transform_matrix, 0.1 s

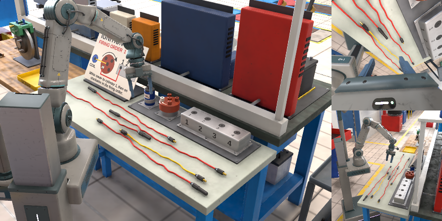R 349 -294 231, -28 -18 -94, 28 -95 10, 70. Base. Camera -1117 -478 983, 87 5 -49, 6 -100 1
matrix: 0.918 0.282 -0.279 0.349 0.238 -0.954 -0.180 -0.294 -0.317 0.098 -0.943 0.231; gripper: 0.070
base: 0.000 0.000 0.000

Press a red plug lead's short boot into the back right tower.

matrix: 0.802 0.452 -0.391 0.355 0.353 -0.886 -0.300 -0.342 -0.482 0.103 -0.870 0.179; gripper: 0.049
